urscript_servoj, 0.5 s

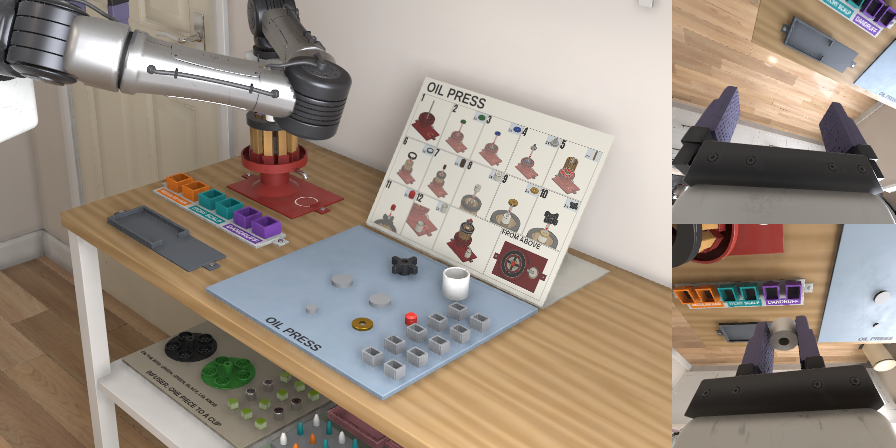R joints 61 57 -60 108 77 -99 58, 491 -322 235, 0 0 -100, -21 -98 0, 28. L joints 98 13 -81 113 101 -97 94, 378 -30 387, 0 0 -100, -12 -99 0, 94. Torso joints 461. Base. Camera -989 -1202 837, 80 41 -44, 46 -89 1
servoj([1.0668, 0.9955, -1.0514, 1.8892, 1.3442, -1.7293, 1.0132]) # right
rq_move(178) # right
servoj([1.7142, 0.2354, -1.4174, 1.9680, 1.7710, -1.6920, 1.6353]) # left
rq_move(0) # left
set_torso([0.461])
set_base([0.000, 0.000, 0.0000])

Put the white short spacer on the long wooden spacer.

servoj([1.2381, 0.6806, -1.1098, 1.4894, 1.2911, -1.7865, 0.7765]) # right
rq_move(255) # right
servoj([1.7132, 0.2361, -1.4179, 1.9684, 1.7699, -1.6912, 1.6348]) # left
set_base([0.000, 0.000, -0.0004])
